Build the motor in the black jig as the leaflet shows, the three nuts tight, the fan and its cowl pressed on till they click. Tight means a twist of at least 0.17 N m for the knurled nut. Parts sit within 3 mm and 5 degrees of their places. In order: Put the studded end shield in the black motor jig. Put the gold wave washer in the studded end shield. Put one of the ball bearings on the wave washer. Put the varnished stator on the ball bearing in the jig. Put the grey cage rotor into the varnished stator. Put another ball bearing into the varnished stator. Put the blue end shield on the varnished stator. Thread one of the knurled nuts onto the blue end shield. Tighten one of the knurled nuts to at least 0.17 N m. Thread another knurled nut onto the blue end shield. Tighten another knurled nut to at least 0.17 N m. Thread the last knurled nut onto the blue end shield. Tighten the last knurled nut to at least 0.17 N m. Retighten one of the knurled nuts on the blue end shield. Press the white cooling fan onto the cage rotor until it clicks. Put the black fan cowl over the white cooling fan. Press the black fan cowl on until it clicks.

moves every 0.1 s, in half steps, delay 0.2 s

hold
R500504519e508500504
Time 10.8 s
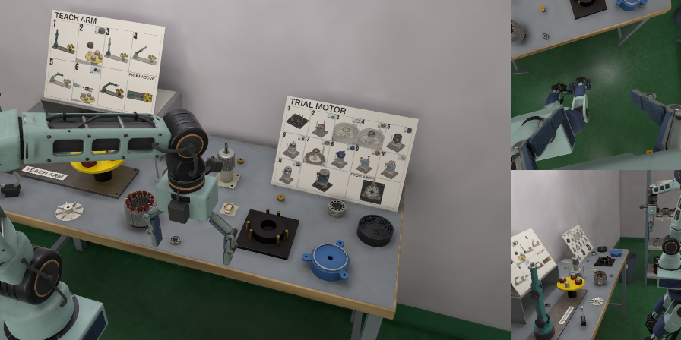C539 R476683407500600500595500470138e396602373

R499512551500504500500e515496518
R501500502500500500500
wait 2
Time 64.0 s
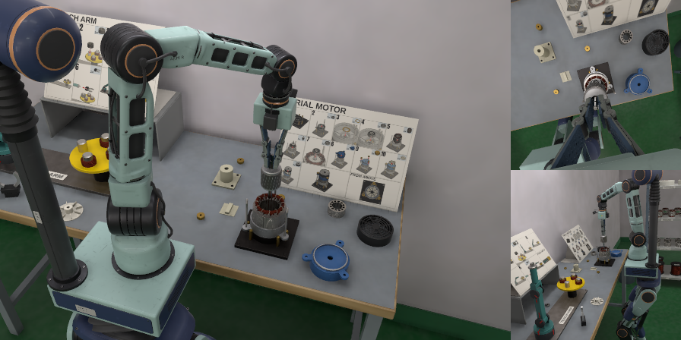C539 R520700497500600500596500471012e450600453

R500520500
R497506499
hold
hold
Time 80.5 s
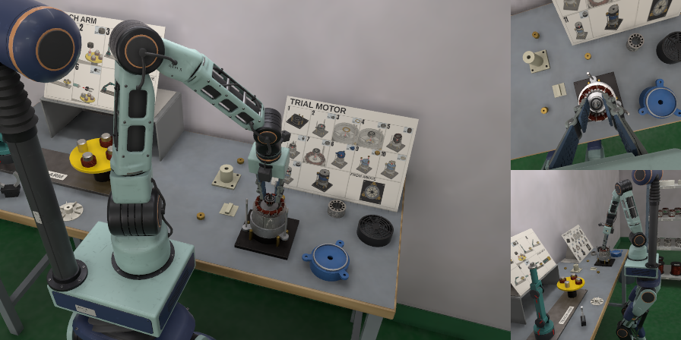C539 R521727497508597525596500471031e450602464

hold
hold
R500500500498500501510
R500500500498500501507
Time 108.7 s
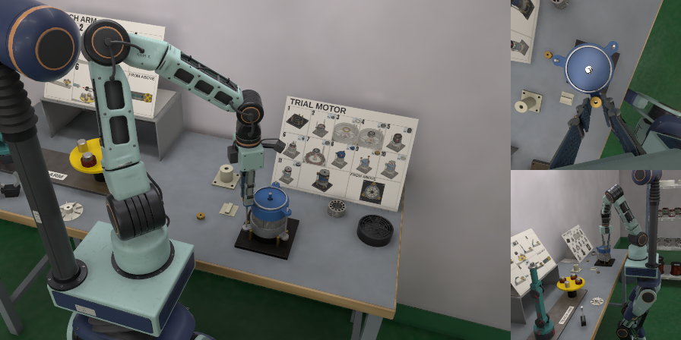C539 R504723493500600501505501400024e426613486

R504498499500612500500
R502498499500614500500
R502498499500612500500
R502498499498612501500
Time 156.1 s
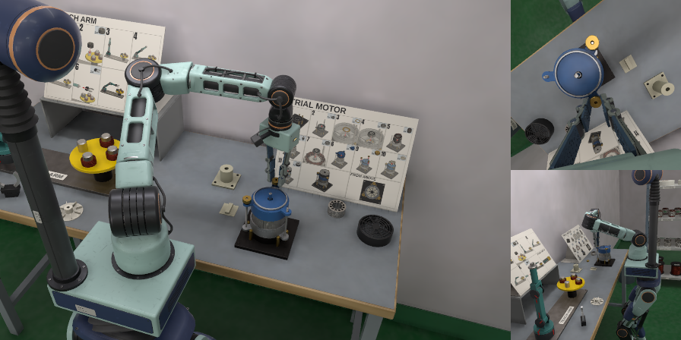C539 R525723513500600500441500580024e439657524

R500498500500588500500
R500498500500544500500
hold
hold
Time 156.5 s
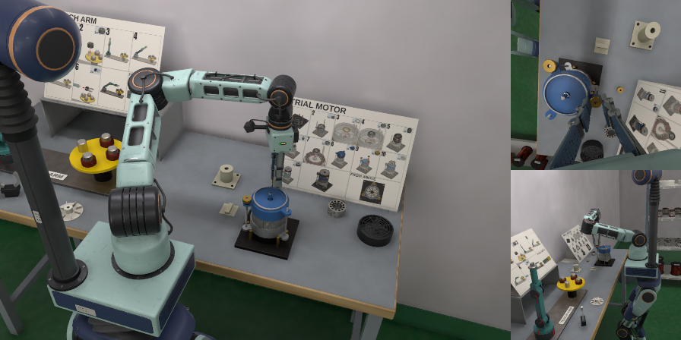C539 R525723513500600500495500600024e439662526

hold
hold
R500496500
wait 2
R500496500500500500510
hold
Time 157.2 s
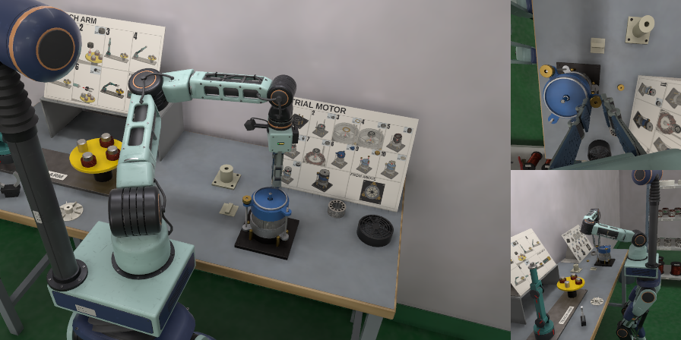C539 R525723513500600500497500600024e439662526

hold
hold
R500500500500474500500e500500500
R500500500500430500500
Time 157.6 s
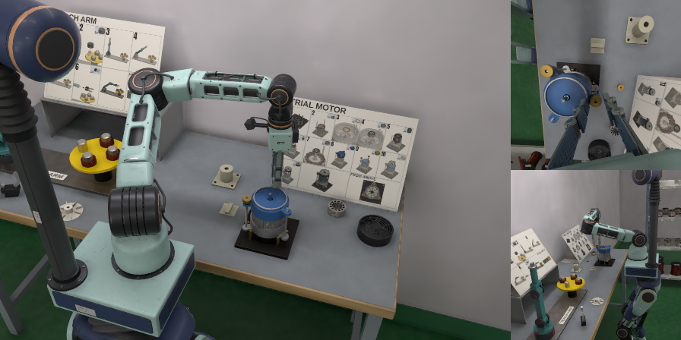C539 R525723513500600500497500600034e439662526

R500500500500400500500e494470489
R497500499500392500500
R499500498497390499500e495464485
R500500500497388499500
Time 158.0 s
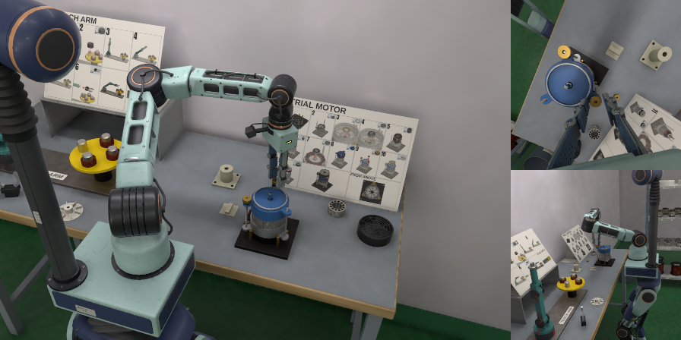C539 R525723513500600500437500577034e439656524

R501500502497386499500e498462484
R500498500500390500500
R500500500500390500500e501460478
R499500498500390500500
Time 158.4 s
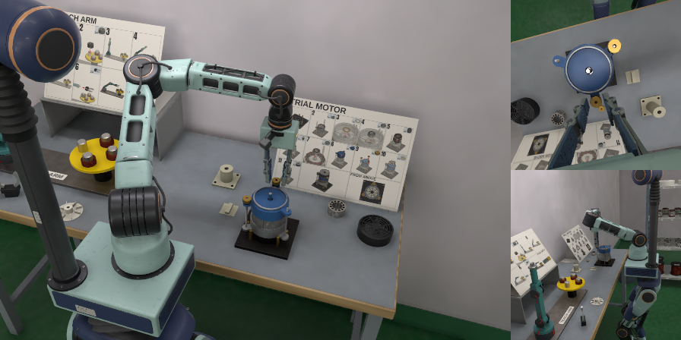C539 R525723513500600500400500504034e438647520

R500500500497386499500e502460476
R500498500497390499500
R500500500500388500500e506456470
R500500500500388500500
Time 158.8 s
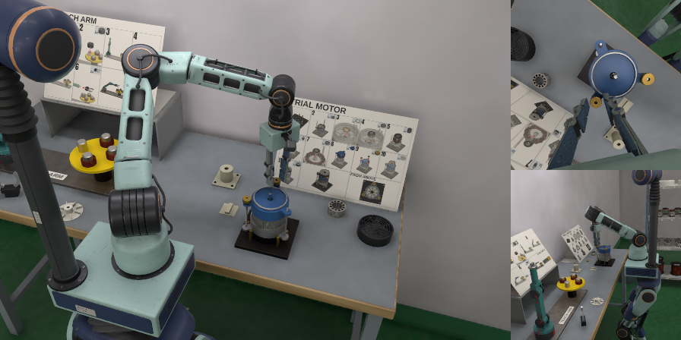C539 R525723513500600500429500429034e439638514

R500500500498388501500e509458467
R500498500498388501500
R500500500500388500500e514458463
R500500500500388500500
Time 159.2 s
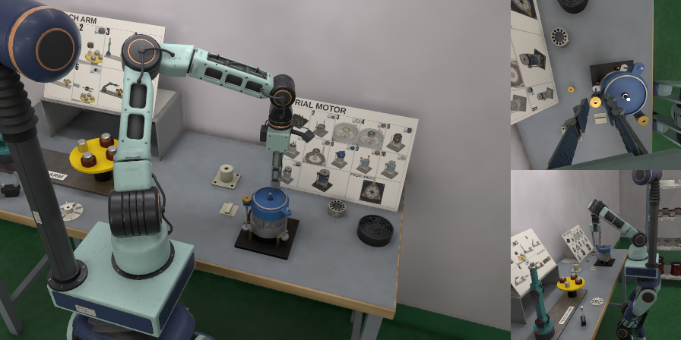C539 R525723513500600500506500400034e442628507

R500500500499390498500
R500498500499388498500e517464458
R500500500500388500500
R501500502498388501500e523472462
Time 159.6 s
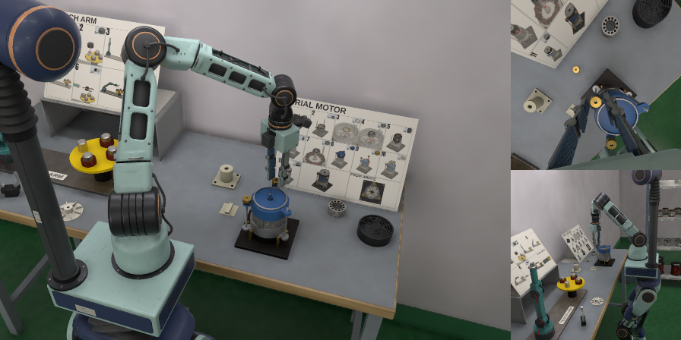C539 R525723513500600500578500437034e445620498

R502500499498390501500
R500500500500388500500e520476461
R500498500500390500500
R498498501499388498500e518480466
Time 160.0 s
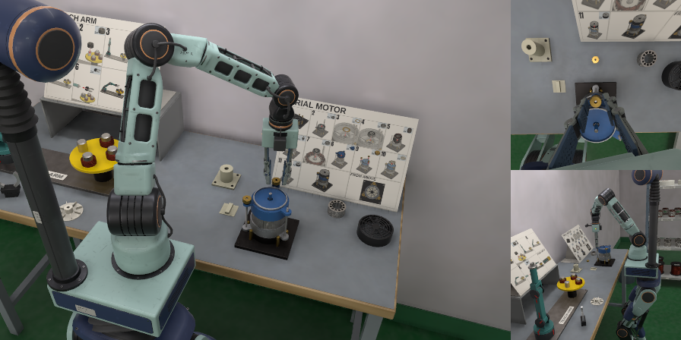C539 R525723513500600500599500516034e450614489

R500500500499388498500
R500500500500388500500
R502500499500388500500e520488472
R500500500500388500500
